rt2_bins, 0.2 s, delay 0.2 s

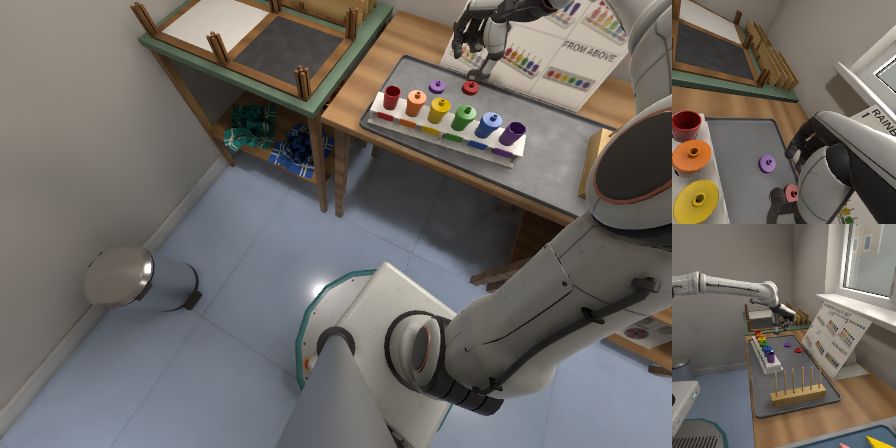R 654 319 119, 2 1 -100, 57 82 2, 34, tips 22 28 161, 22 105 163, 9 62 105, -14 57 91, -30 54 82. Base. Camera -15 193 550, 28 23 -93, 63 -78 0

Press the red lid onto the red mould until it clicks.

0 151 121 113 126 130 153 192 128 128 128 128 128 128 128 128 128 128 128 128 128 128 129 128 128 128
